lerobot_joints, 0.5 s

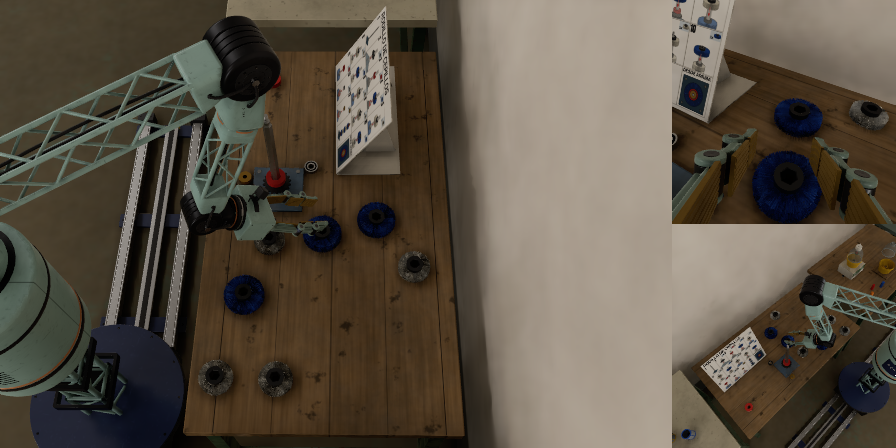R joints 61 79 128 6 -81 4, 363 -675 118, 31 -76 -57, -93 -37 -1, 68. Torso joints 341. Base. Camera -522 -760 1712, 47 1 -88, 1 -100 -1
{"j1.pos": 61.2, "j2.pos": 78.7, "j3.pos": 127.8, "j4.pos": 5.7, "j5.pos": -81.4, "j6.pos": 3.8, "grip.pos": 39, "t1.pos": 341.1, "forward.pos": 0.0, "left.pos": 0.0, "turn_left.pos": 0.0}

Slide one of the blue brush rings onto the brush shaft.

{"j1.pos": 61.3, "j2.pos": 78.7, "j3.pos": 126.3, "j4.pos": 8.3, "j5.pos": -79.2, "j6.pos": 4.3, "grip.pos": 39, "t1.pos": 341.1, "forward.pos": 0.0, "left.pos": 0.0, "turn_left.pos": 0.0}
